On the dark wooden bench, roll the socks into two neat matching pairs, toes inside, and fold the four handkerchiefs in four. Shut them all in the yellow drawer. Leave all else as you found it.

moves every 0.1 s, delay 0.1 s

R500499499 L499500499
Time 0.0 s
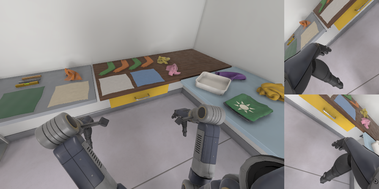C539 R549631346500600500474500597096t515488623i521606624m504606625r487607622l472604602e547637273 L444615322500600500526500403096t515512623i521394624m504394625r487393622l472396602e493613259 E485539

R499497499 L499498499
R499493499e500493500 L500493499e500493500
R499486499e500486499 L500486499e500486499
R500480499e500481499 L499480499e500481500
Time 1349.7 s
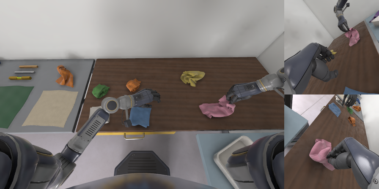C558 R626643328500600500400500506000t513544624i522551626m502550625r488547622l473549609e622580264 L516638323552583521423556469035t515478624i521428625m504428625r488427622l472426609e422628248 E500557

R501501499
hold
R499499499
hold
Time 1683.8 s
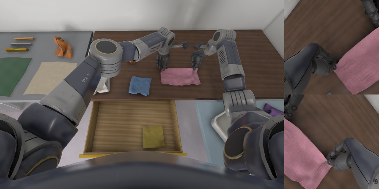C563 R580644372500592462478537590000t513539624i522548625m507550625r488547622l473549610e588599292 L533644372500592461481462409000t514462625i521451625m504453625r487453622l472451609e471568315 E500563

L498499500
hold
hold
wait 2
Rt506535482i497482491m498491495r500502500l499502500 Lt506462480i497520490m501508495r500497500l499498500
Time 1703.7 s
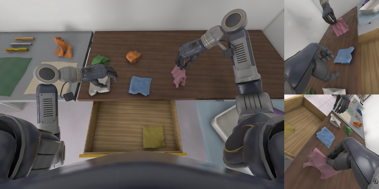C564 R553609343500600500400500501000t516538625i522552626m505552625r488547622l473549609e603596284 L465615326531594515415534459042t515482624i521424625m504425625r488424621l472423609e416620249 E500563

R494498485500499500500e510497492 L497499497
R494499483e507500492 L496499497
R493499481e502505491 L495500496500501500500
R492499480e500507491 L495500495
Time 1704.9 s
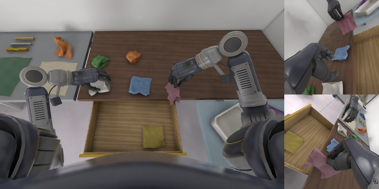C563 R541609315500600500400500501000t516538625i522552626m505552625r488547622l473549609e606602269 L456615320532594513413534464042t515482624i521424625m504425625r488424621l472423609e416620245 E500563

R486507468 L486503488
R487509471 L485504488500502500500
R491510478e495510484 L487504489500502500500
R495512486 L488504490500502500500
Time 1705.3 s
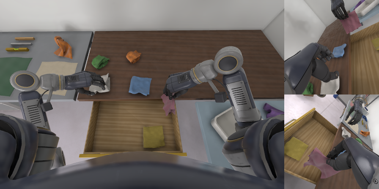C563 R536613303500600500400500501000t516538625i522552626m505552625r488547622l473549609e603608262 L450617316532594513412535466042t515482624i521424625m504425625r488424621l472423609e418620242 E500563

R498515493 L490504492
R499518498 L491504493500502501500
R500522499 L492504494
R501525499 L493504495500501500500
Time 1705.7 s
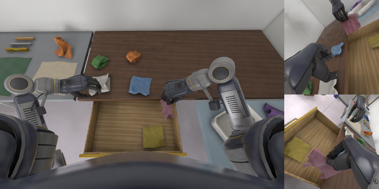C563 R535621302500600500400500501000t516538625i522552626m505552625r488547622l473549609e599612255 L446619313532594512411534469042t515482624i521424625m504425625r488424621l472423609e419620240 E500563

R501526499 L494504495499501500500
R501525499 L494504495500502500500
R501524500 L494503496
R501524499 L495503496500501500500
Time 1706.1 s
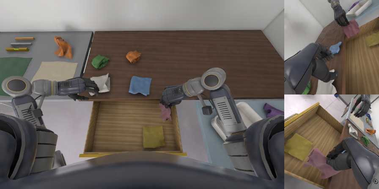C563 R535633302500600500400500501000t516538625i522552626m505552625r488547622l473549609e595616246 L443620311533594511411535470042t515482624i521424625m504425625r488424621l472423609e420621239 E500563

R501522499 L496504496
R501519499 L496504496500501500500
R501516499 L496503496
R502514499 L496503496500501500500
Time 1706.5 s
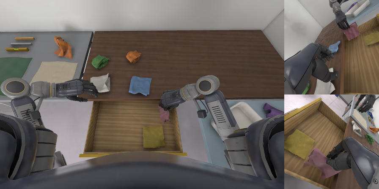C563 R536642302500600500400500500000t516538625i522552626m505552625r488547622l473549609e593617241 L441622310533594511411535471042t515482624i521424625m504425625r488424621l472423609e420621238 E500563

R503513500 L497503495500502500500e496498497
R504512499 L497503495500502500500e495498497
R504510499 L497503496500502500500e497498499
R505509499 L497502496500502500500e499499500
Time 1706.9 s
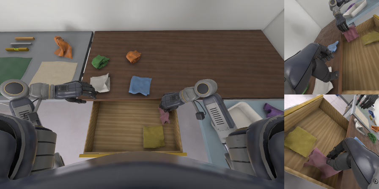C563 R537647302500600500400500501000t516538625i522552626m505552625r488547622l473549609e592617238 L440623308533594510410535474042t515482624i521424625m504425625r488424621l472423609e419620237 E500563

R505509499 L497502496500502501500
R505509499 L498502497
L499502498500501500500
R501501499
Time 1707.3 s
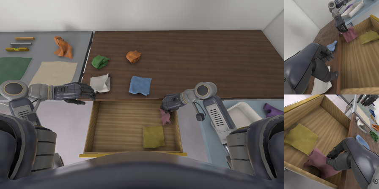C563 R539651302500600500400500501000t516538625i522552626m505552625r488547622l473549609e593617237 L439625307533594509409534476042t515482624i521424625m504425625r488424621l472423609e419620237 E500563

hold
L500499499
hold
hold
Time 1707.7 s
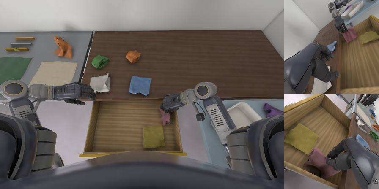C563 R539651302500600500400500501000t516538625i522552626m505552625r488547622l473549609e593617237 L439625307533594509409534476042t515482624i521424625m504425625r488424621l472423609e419620237 E500563

hold
hold
hold
hold
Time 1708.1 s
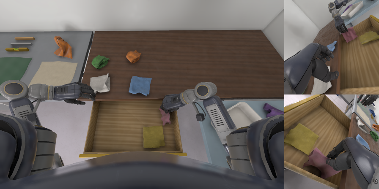C563 R539651302500600500400500501000t516538625i522552626m505552625r488547622l473549609e593617237 L439625307533594509409534476042t515482624i521424625m504425625r488424621l472423609e419620237 E500563

R499502500501500499500
R498505500501501498500
R497505500500501498500
R496504499500500498500
R495503499500500498500
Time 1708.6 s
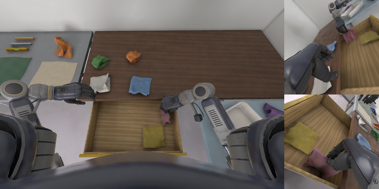C563 R538653302502600500400502501000t516538625i522552626m505552625r488547622l473549609e593617237 L439625307533594509409534476042t515482624i521424625m504425625r488424621l472423609e419620237 E500563

R494502499500500498500
R492501499500500498500
R489501499501500498500
R488501499501500497500
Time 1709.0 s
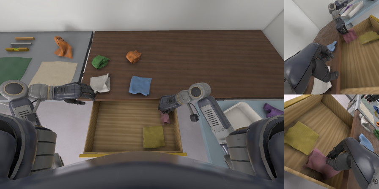C563 R535654302506600500400506502000t516538625i522552626m505552625r488547622l473549609e591618239 L439625307533594509409534476042t515482624i521424625m504425625r488424621l472423609e419620237 E500563

R487501499500500497500
R486502499500500497500
R486503500500500496500
R486505499500500495500
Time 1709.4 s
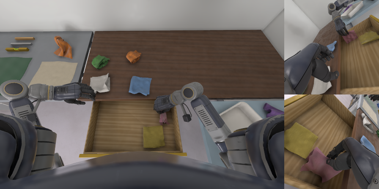C563 R529655302510599500401510501000t516538625i522552626m505552625r488547622l473549609e588620243 L439625307533594509409534476042t515482624i521424625m504425625r488424621l472423609e419620237 E500563

R485506499500500494500
R485507499500500494500
R484508499500500494500
R484509499501500494500
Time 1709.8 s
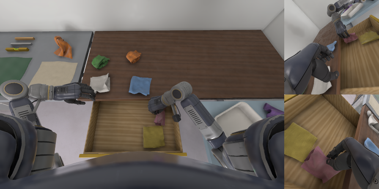C563 R523658302519598500402519501000t516538625i522552626m505552625r488547622l473549609e583622248 L439625307533594509409534476042t515482624i521424625m504425625r488424621l472423609e419620237 E500563

R485509500501500494500
R486510499500500494500e480506505
R487511499500500494500
R487510499501500494500
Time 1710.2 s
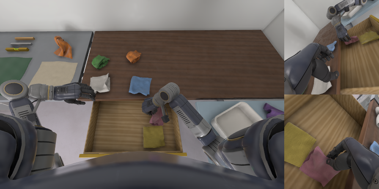C563 R516662302529596499404529501000t516538625i522552626m505552625r488547622l473549609e575625251 L439625307533594509409534476042t515482624i521424625m504425625r488424621l472423609e419620237 E500563

R488510499501500495500
R489510499500500495500
R489510499500500495500
R490509500501500496500
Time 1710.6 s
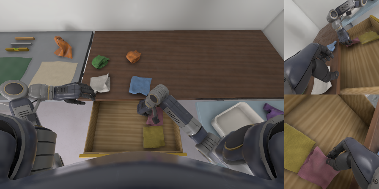C563 R511667302537593499407537501000t516538625i522552626m505552625r488547622l473549609e572625256 L439625307533594509409534476042t515482624i521424625m504425625r488424621l472423609e419620237 E500563

R491508500501500497500
R492507499500500497500
R492506499500500497500
R493505500500500498500
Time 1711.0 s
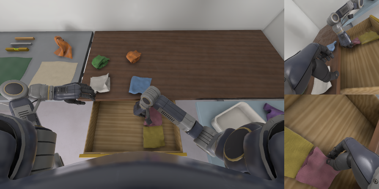C563 R507670302542591500409542501000t516538625i522552626m505552625r488547622l473549609e571624262 L439625307533594509409534476042t515482624i521424625m504425625r488424621l472423609e419620237 E500563

R494505499500500498500
R495505499
R495504499501500499500
R496504499500500498500
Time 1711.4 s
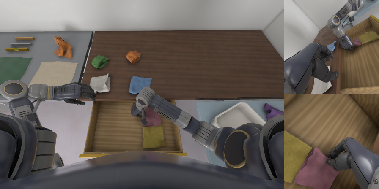C563 R505673302545589500411545501000t516538625i522552626m505552625r488547622l473549609e570623266 L439625307533594509409534476042t515482624i521424625m504425625r488424621l472423609e419620237 E500563

R496503499
R498502499
R500500499501500500500
hold
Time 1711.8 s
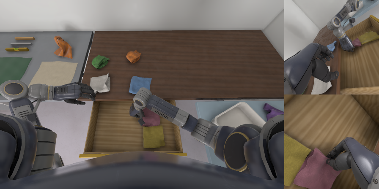C563 R503674302546589499411546501000t516539625i522552626m505552625r488547622l473549609e569623268 L439625307533594509409534476042t515482624i521424625m504425625r488424621l472423609e419620237 E500563

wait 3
R501500500
hold
hold
R501500499
hold
hold
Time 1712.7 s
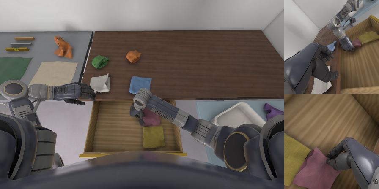C563 R503674302547589500411547502000t516539625i522552626m505552625r488547622l473549609e569623268 L439625307533594509409534476042t515482624i521424625m504425625r488424621l472423609e419620237 E500563

hold
Rt503535481i497480490m499492495r500502500l499502500
Rt501515493i499498498m499504499r500508500l498509501
Rt499489500i499515500m499516501r499523500l499520501
Rt498478501i499520500m500520501r499524500l500521500
R501499499500500501500t499475502i499519499m500517501r500517500
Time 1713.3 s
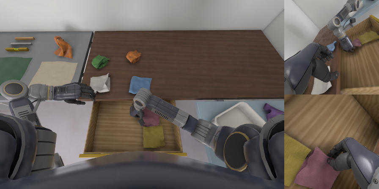C563 R503674302547589500412547501009t516537623i521560626m504562625r487563622l471564610e569623268 L439625307533594509409534476042t515482624i521424625m504425625r488424621l472423609e419620237 E500563

R500498499t500487500i500510499r501508499l501509499
Rt500497500m500503500l501505499
hold
R501499499499500501500
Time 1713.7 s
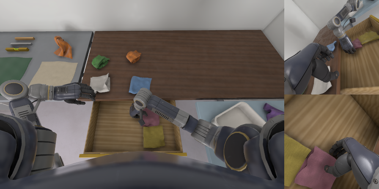C563 R503674302546589500411546501041t515519624i521575625m504575626r488575621l472576609e569623267 L439625307533594509409534476042t515482624i521424625m504425625r488424621l472423609e419620237 E500563

R501498499
R500498499500500501500
hold
hold
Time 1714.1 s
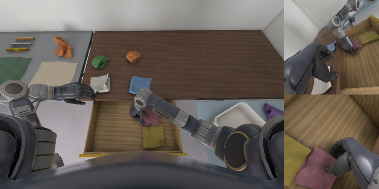C563 R503673302545589499411545501041t515519625i521575625m504575626r488575621l472576609e569623267 L439625307533594509409534476042t515482624i521424625m504425625r488424621l472423609e419620237 E500563

R501499499500500501500
hold
R500499499
R500499499
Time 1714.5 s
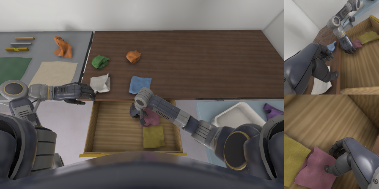C563 R503673302544590499410544501041t515519625i521575625m504575626r488575621l472576609e569623266 L439625307533594509409534476042t515482624i521424625m504425625r488424621l472423609e419620237 E500563

hold
hold
Re496502495
Re490505486
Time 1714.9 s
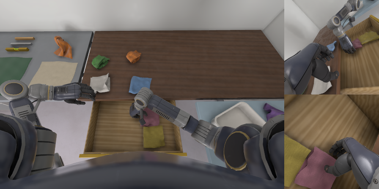C563 R503673302544590499410544501041t515519625i521575625m504575626r488575621l472576609e569623266 L439625307533594509409534476042t515482624i521424625m504425625r488424621l472423609e419620237 E500563

R500499499e486507482
Re486506483
Re488504485
Re489503487
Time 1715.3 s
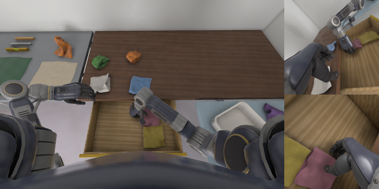C563 R503673302544590499410544501041t515519625i521575625m504575626r488575621l472576609e563626258 L439625307533594509409534476042t515482624i521424625m504425625r488424621l472423609e419620237 E500563

Re490503489
R501500499e492502491
Re493501492
Re493501493
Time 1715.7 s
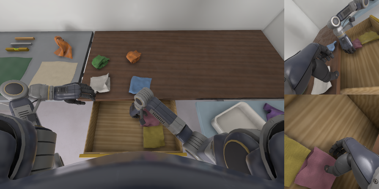C563 R503673302544590499410544501041t515519625i521575625m504575626r488575621l472576609e559627254 L439625307533594509409534476042t515482624i521424625m504425625r488424621l472423609e419620237 E500563

hold
Re494501495
Rt500503500i500499500m500498500r500499500l500497500
R499497498500500501500t500506499i500498500r500497500e495501496
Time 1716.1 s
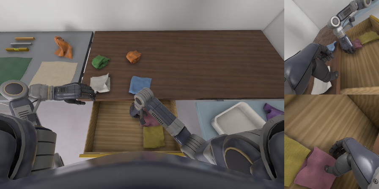C563 R503673302544590499410544501040t515520625i521575625m504574625r488575621l472576609e557627252 L439625307533594509409534476042t515482624i521424625m504425625r488424621l472423609e419620237 E500563

R497493499500500502500t500502500i500499500r500500501l500498500
R495491499500499502500t500505499i500498500m500498500r500498500
R495490499500500502500t501513497i500494499m500496499
R496489498500500502500t500499500i500498500m500499500r500498500
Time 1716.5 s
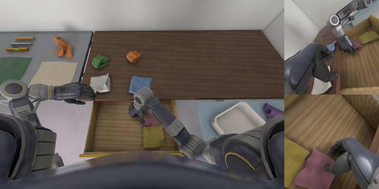C563 R501669302541591499409541501028t515528623i521571625m504571625r488573621l472574609e556627252 L439625307533594509409534476042t515482624i521424625m504425625r488424621l472423609e419620237 E500563

R497489499500500503500
R499488499500501503500
R501486499500502503500
R501484498501502504500
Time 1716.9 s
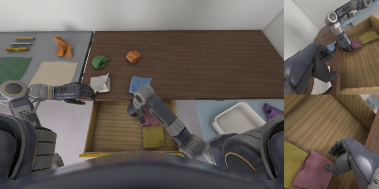C563 R500664302537593499407537502033t515523624i521571625m504571625r488572622l472574609e556627252 L439625307533594509409534476042t515482624i521424625m504425625r488424621l472423609e419620237 E500563

R501483498501502504500
R502481498500503504500
R502479498500503505500
R502478498500503505500
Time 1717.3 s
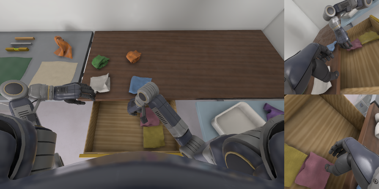C563 R500656301531595499405531506033t515523624i521571625m504571625r488572622l472574609e556627251 L439625307533594509409534476042t515482624i521424625m504425625r488424621l472423609e419620237 E500563

R502478498500503505500
R503478498500503506500
R503479498500504507500
R503482499501507507500
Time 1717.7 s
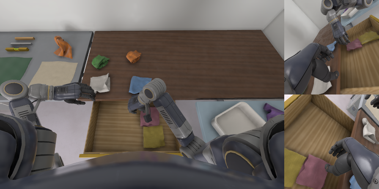C563 R500646301522598497403522511033t515523624i521571625m504571625r488572622l472574609e556627250 L439625307533594509409534476042t515482624i521424625m504425625r488424621l472423609e419620237 E500563

R503485499503510507500
R503487500504512507500
R503487500504513507500
R503487500504514508500
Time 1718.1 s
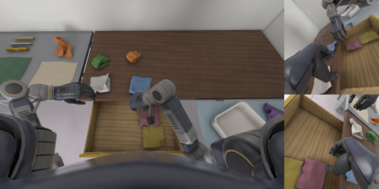C563 R501640301511599500405510529033t515523624i521571625m504571625r488572622l472574609e557628244 L439625307533594509409534476042t515482624i521424625m504425625r488424621l472423609e419620237 E500563

R503488501504515509500
R503489501505516509500
R503489501505516508500
R503491502505515508500
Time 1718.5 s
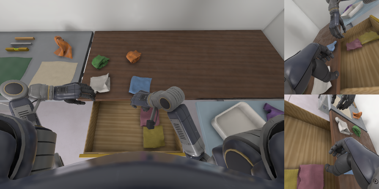C563 R501635302498600506414496551033t515523624i521571625m504571625r488572622l472574609e560626233 L439625307533594509409534476042t515482624i521424625m504425625r488424621l472423609e419620237 E500563

R502492502505515509500
R502494502505516509500
R502495502505515508500
R502497501505515507500
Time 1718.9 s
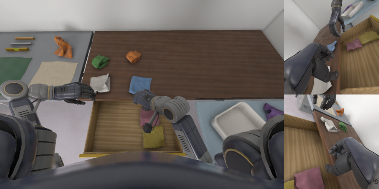C563 R502632304488598515430481568033t515523624i521571625m504571625r488572622l472574609e562623221 L439625307533594509409534476042t515482624i521424625m504425625r488424621l472423609e419620237 E500563

R502499502505515507500
R501500502506514505500
R501501502507514503500
R500501502507514503500
